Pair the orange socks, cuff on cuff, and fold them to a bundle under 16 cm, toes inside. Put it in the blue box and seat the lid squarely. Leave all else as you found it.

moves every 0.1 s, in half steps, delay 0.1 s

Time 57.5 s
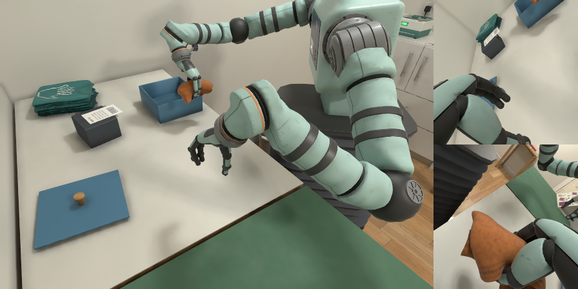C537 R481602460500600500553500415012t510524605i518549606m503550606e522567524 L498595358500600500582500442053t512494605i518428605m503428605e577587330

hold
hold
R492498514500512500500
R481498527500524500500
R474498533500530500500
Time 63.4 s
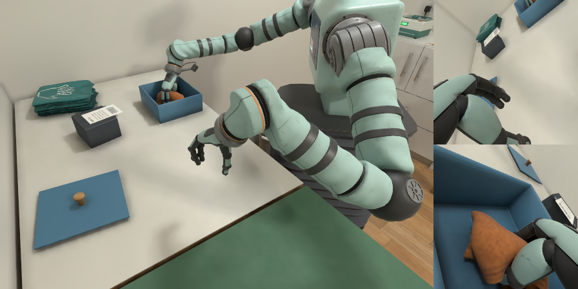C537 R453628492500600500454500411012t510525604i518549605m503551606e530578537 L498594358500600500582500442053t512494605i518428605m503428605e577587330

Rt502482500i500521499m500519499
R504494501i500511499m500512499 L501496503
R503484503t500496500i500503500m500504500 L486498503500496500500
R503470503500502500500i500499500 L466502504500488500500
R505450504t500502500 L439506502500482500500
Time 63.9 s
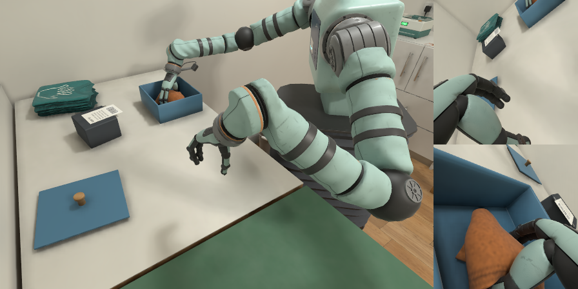C537 R453627492500600500454500411056t513505605i518574605m503574605e531578537 L496594358500600500582500443053t512494605i518428605m503428605e576586329

R506434507501504498500m500499500 L417506504500476500500e427506512
R512424513501508498500i500499500 L406506504499472502500e415508519
R519422522500512500500 L399506506499470502500e413504524
R531438536500520500500 L397504505499470502500e412502528
R540456546500526500500 L397504505499470502500e413500535
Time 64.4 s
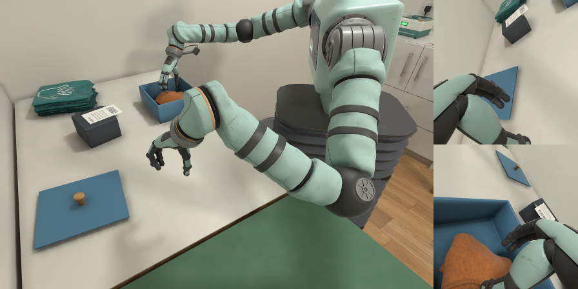C537 R455610495500600501448500415053t513506605i518572605m503572605e532571546 L473597359501600500593499464053t512494605i518428605m503428605e557587333

R543476549498530499500 L399506506499470502500e413500541
R543484549498530499500 L397504505499468504500e415496548
R543492549501530498500 L395506504499468504500e415494553
R542494551501530498500 L397508505499470504500e415486557
R543494549498528499500 L397512505499470502500e420480563
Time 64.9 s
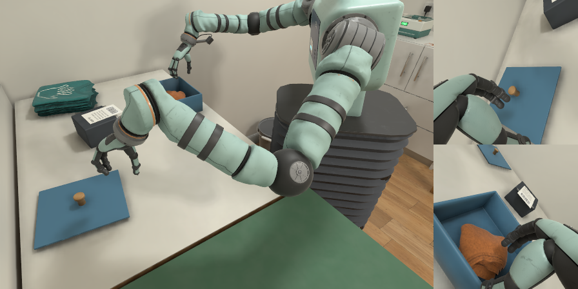C537 R466603507500600501426500432053t513506605i518572605m503572605e544569563 L444600360501600500600499492053t512494605i518428605m503428605e533585344

R543494549500528500500 L402518505499470502500
R541496548501528498500 L414536505499470504500
R540496546501528498500 L429550505497472503500
R533496536500522500500 L451544505497480503500
R523496524500516500500 L471532502499488504500
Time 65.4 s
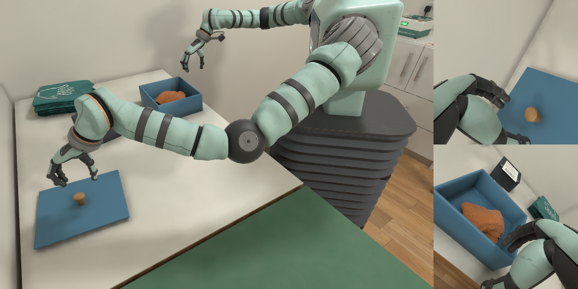C537 R477602521500600500411501455053t513506605i518572605m503572605e558565574 L419609360501600500598499519053t512494605i518428605m503428605e514579360

R513496511 L489516500499494502500
L497504501
hold
hold
hold
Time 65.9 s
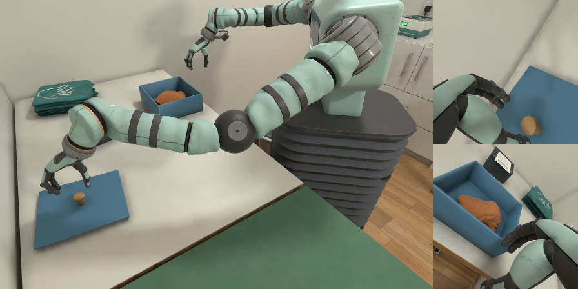C537 R480602524501600500408501462053t513506605i518572605m503572605e561564577 L414613361500600500597500525053t512494605i518428605m503428605e511577364

hold
L506508500t500495500i500505500m500505500
L506522502502498501500
L506532502i500505500m500505500
L506538500t500496500i500505500m500505500
L504536500t500496500i500505500m500505500
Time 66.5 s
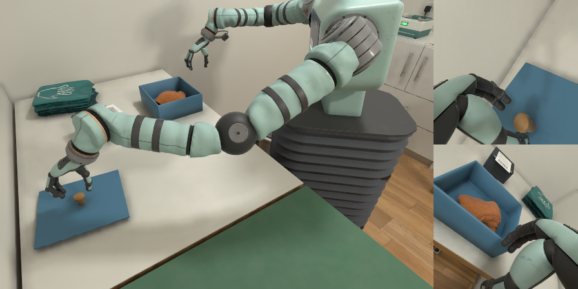C537 R480602524501600500408501462053t513506605i518572605m503572605e561564577 L415618361500600501597500526045t512489605i518432605m503433605e511579365

L504526501t500496500i500505500m500505500
L504512501t500496500i500505500m500505500
Lt500496500i500505500m500505500
Lt500495500i500505500m500505500
Lt500495500i500505500m500505500
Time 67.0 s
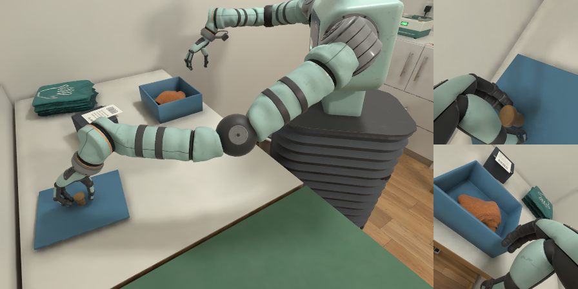C537 R480602524501600500408501462053t513506605i518572605m503572605e561564577 L415625361500600500597500526032t513484605i518440605m503440605e512580366

L502496501t500495500i500505500m500505500
Lt500495500i500505500m500505500
Lt500495500i500505500m500505500
Lt500495500i500505500m500505500
Lt500495500i500506500m500505500
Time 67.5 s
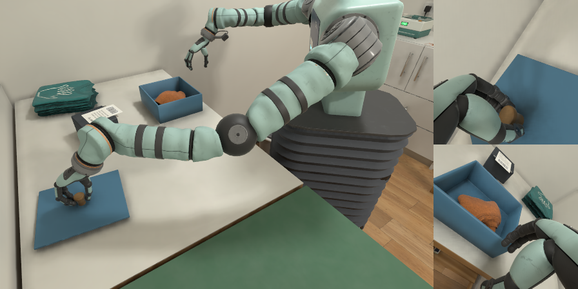C537 R480602524501600500408501462053t513506605i518572605m503572605e561564577 L415625361500600500597500526018t513478605i518447605m504447605e512580366

Lt500499500i500501500m500506500
Lt500497499i500503499m500501499
Lt501492498i499505498m500501499
Lt501487496i499507497m500502498
L504492501i499507498
L505478504500502500500
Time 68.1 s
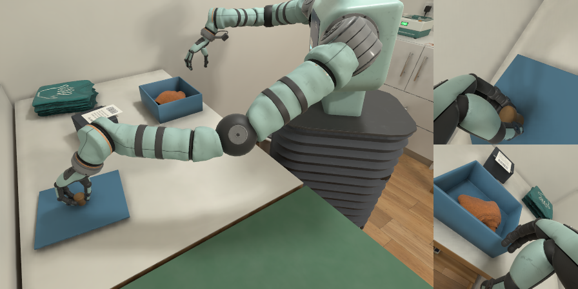C537 R480602524501600500408501462053t513506605i518572605m503572605e561564577 L415625361500600500597500526013t513476605i518449605m503451605e512580366

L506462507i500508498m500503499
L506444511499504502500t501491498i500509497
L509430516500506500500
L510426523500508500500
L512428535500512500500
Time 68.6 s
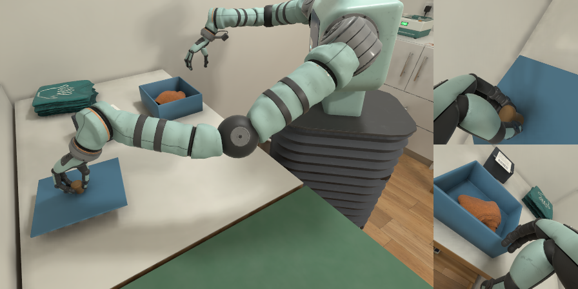C537 R480602524501600500408501462053t513506605i518572605m503572605e561564577 L416614364500600500597500523012t513474604i518449606m503451605e512580364

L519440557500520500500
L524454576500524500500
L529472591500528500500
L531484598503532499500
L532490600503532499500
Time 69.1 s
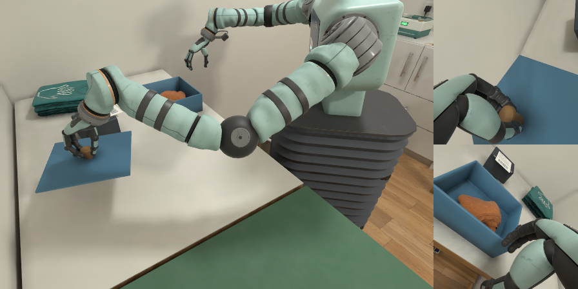C537 R480602524501600500408501462053t513506605i518572605m503572605e561564577 L421601381499600499600501504011t513474604i518450605m503451605e513581366

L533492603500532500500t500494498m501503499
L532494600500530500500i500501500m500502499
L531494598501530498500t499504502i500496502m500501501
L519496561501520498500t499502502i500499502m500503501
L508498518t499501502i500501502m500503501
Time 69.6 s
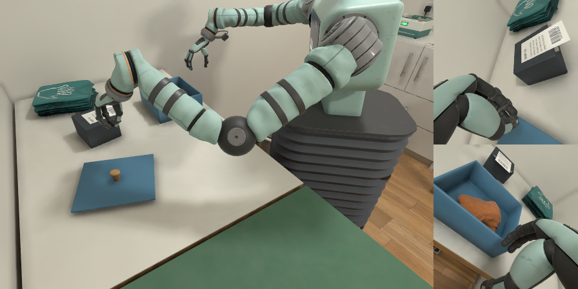C537 R480602524501600500408501462053t513506605i518572605m503572605e561564577 L429599409499600500597501474000t513466603i518456604m503454604e512585373

Lt500497501i500503501m500504500
Lt500496500i500504500
L503498497500500500500t500503500i500496499m500494500
L503500493t500510500i500489500m500487500
L502504484t500515500i501484500m500483500
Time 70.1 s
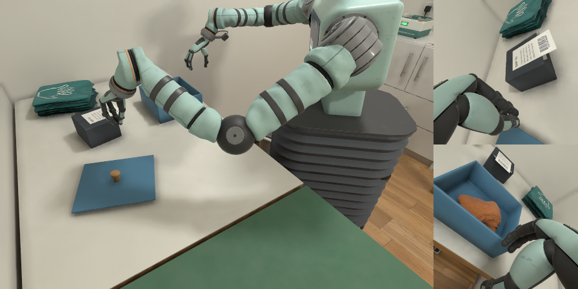C537 R480602524501600500408501462053t513506605i518572605m503572605e561564577 L430599411500600500596500471000t513467605i518456606m503457605e512586374

L504510474t500518500i500480500m500483500
L504514463t500519500i500481500m500484501
L503518454500498500500i499486499m500486500
L505522448
L507522445
